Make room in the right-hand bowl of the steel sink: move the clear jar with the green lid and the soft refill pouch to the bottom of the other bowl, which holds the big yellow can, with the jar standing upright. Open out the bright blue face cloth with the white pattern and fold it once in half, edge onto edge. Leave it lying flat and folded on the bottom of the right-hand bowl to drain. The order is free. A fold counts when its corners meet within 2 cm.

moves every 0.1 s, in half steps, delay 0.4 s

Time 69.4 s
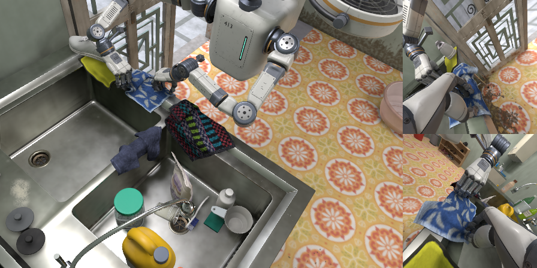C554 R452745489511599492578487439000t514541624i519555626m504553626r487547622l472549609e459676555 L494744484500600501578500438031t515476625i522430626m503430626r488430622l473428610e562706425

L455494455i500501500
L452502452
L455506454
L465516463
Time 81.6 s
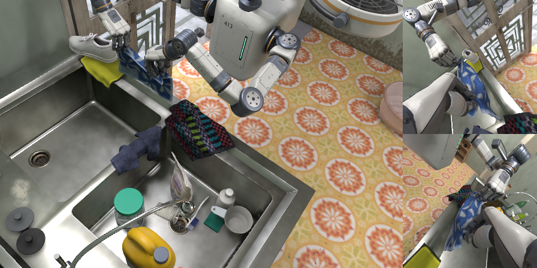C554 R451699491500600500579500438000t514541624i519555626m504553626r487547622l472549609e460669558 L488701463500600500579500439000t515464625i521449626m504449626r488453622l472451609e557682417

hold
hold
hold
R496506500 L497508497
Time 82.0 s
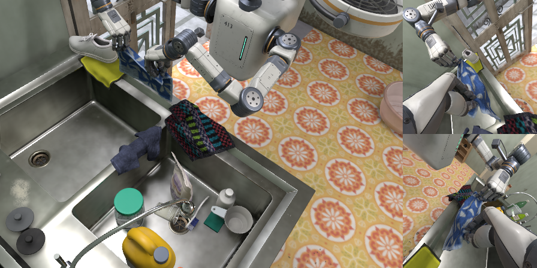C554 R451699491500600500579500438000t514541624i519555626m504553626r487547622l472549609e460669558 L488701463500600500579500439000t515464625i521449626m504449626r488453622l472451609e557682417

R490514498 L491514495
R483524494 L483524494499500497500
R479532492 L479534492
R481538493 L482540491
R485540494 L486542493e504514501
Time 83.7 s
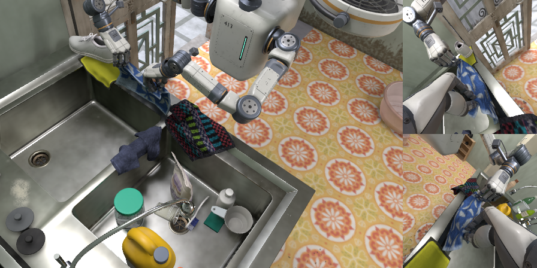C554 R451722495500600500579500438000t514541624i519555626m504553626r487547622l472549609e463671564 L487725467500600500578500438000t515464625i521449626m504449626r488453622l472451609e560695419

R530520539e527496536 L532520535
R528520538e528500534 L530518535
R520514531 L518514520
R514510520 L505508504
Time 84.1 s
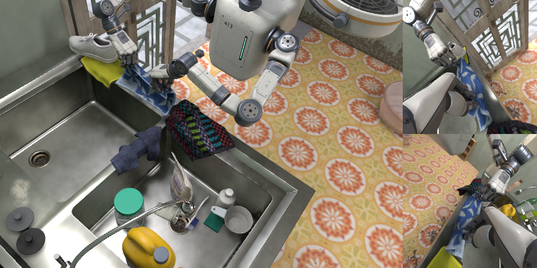C554 R457729502500600500579500438000t514541624i519555626m504553626r487547622l472549609e468669571 L493731475500600500578500438000t515464625i521449626m504449626r488453622l472451609e563699420

R500506500 L490506486
R485504484 L482506474
R474504471 L482506474
R475504469 L488504481
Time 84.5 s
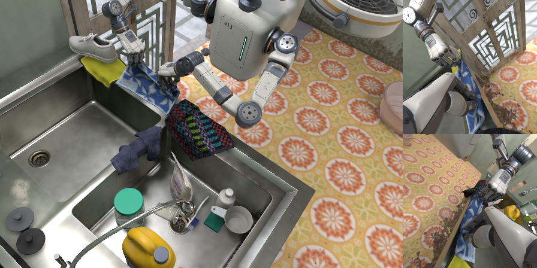C554 R462732509500600500579500438000t514541624i519556626m504553626r487547622l472549609e473669576 L497734480500600500578500438000t515464625i521449626m504449626r488453622l472451609e563702420

R479504475 L493504489
R485504484
hold
hold
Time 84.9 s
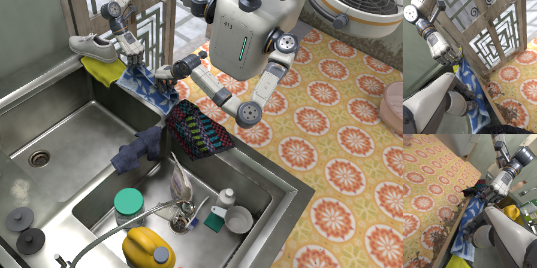C554 R459733505501600500579499438000t514541624i519555626m504553626r487547622l472549609e468670572 L494735476501600500578500438000t515464625i521449626m504449626r488453622l472451609e563701420

hold
R499504491 L503504491
R500506483 L505508481501498503500
R500508472 L507512470502498505500
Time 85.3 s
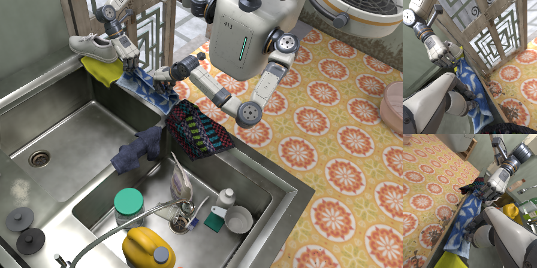C554 R457733502501600500579499438000t514541624i519555626m504553626r487547622l472549609e467671569 L493735475501600500578500438000t515464625i521449626m504449626r488453622l472451609e563701420

R500510466 L509516465504500506500
R499514461 L509520463504500506500
R499514461501500503500 L508524467504500506500
R497518467 L504528472504500506500
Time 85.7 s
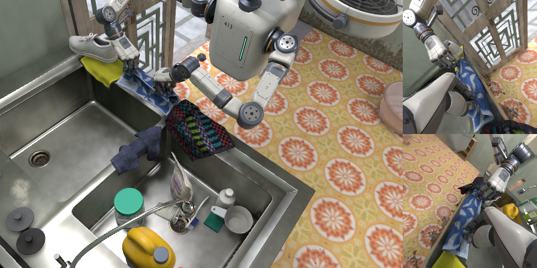C554 R457734500501600500579499438000t514541624i519556626m504553626r487547622l472549609e465671567 L494736472499600501579501439000t515464625i521449626m504449626r488453622l472451609e567702418

R496520471 L500530477505500504500
R496524477 L499530485503500503500
R494526481e490500481 L499528491
R497524486 L501522498
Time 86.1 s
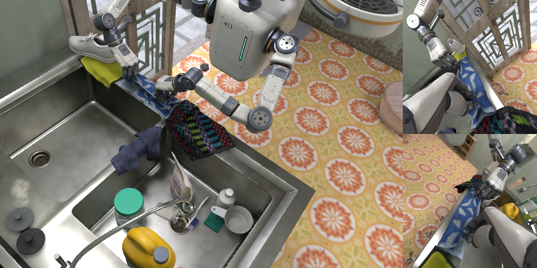C554 R457737491500600500579500438000t514541624i519555626m504553626r487547622l472549609e461673561 L495740465494600504579507438000t515464625i521449626m504449626r488453622l472451609e575704417

R496520492 L500514500
R499516497 L502508501
R498510499 L502504501502500501500
hold
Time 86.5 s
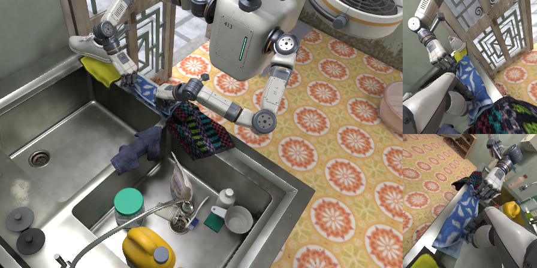C554 R456742487500600500579501438000t514541624i519555626m504553626r487547622l472549609e459674556 L495745463492600506578510439000t515464625i521449626m504449626r488453622l472451609e577706418

L500500500
hold
hold
hold
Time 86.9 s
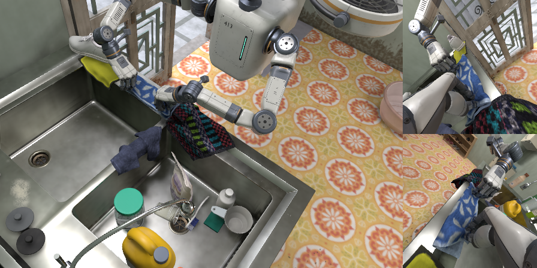C554 R456745486500600500579500438000t514541624i519555626m504553626r487547622l472549609e458675555 L495747463492599507578510439000t515463625i521449626m504449626r488453622l472451609e578707418

R497500503 L497498501
R495500507 L493496502
R490498509 L488492504
R488496510498500499500 L483490504498500499500
R487498512 L481492506
R484500513 L481494506496500499500
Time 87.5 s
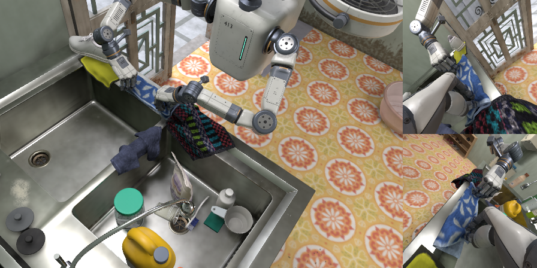C554 R455745486500600500579501438000t514541624i519555626m504553626r487547622l472549609e459675555 L495746463492599507578511439000t515463625i521449626m504449626r488453622l472451609e577707418

R485500512 L481498506497500497500
R487502512 L480500503496500494500
R489502511 L484500503
R493502508 L489500502497500497500
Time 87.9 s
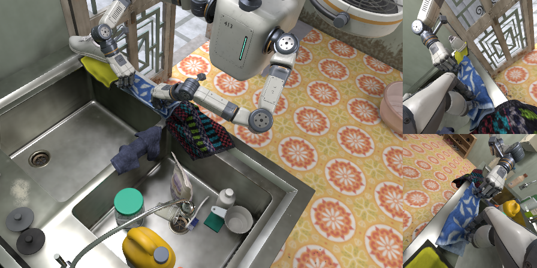C554 R453744489500600499579500438000t514541624i519555626m504553626r487547622l472549609e459675556 L491745464492600506578510439000t515464625i521449626m504449626r488453622l472451609e572706419

hold
hold
L500500500
hold
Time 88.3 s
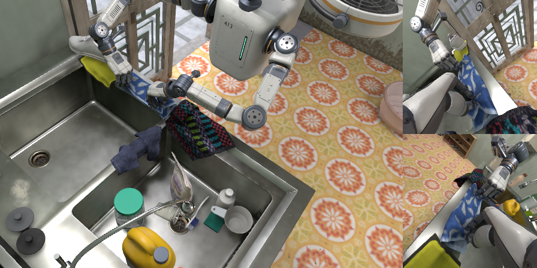C554 R450744491500600499579499438000t514541624i519555626m504553626r487547622l472549609e459675557 L487745465496600503579506438000t515464625i521449626m504449626r488453622l472451609e567705420

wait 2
R499502497 L501504498
R498506495502500501500 L500506496499500497500
R498508493 L498508495497500497500
R500508494 L498508495497500497500
R500508496 L500508494497500497500
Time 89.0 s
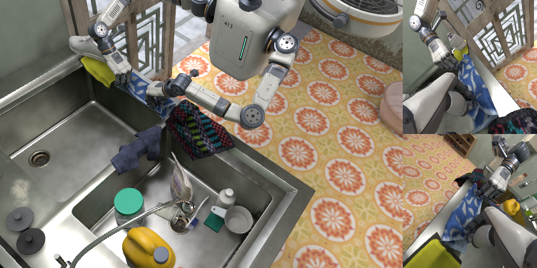C554 R450745491500600499579500438000t514541624i519555626m504553626r487547622l472549609e459675557 L487745465496600503579505438000t515464625i521449626m504449626r488453622l472451609e567705421

R500508496 L500508496
R499508497 L499510497499500497500
R500510500 L501510498
R500510500 L500510500
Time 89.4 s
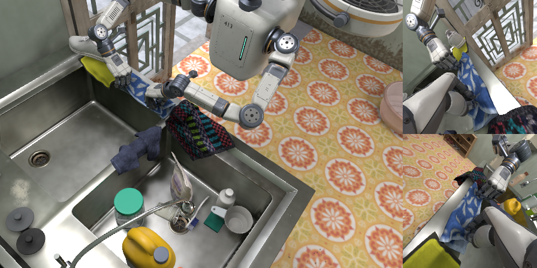C554 R450746490500600500579500438000t514541624i519555626m504553626r487547622l472549609e459675555 L487747464499600501579502438000t515464625i521449626m504449626r488453622l472451609e566704421

R500510500 L500510500
R500512500 L500510500
R500500500 L500500500
hold
